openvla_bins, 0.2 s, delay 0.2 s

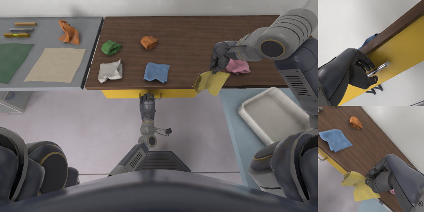R 206 -139 486, 0 45 89, -20 -87 44, 0, tips 17 37 124, 21 50 125, 5 46 125, -12 47 122, -28 49 109. L -41 -37 723, -1 -51 86, 0 86 51, 21, tips 15 -29 125, 21 -65 125, 4 -65 125, -12 -65 122, -28 -67 109. Base. Head 0 63. Camera 1344, 0 -45 -89

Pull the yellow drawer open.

128 128 128 128 128 128 1 128 128 128 128 128 128 128 128 128 128 128 128 128 128 128 128 126 131 128 128 128 56 128 128 128 128 128 128 128 128 128 128 128 128 128 128 128 128 128 128 128 128
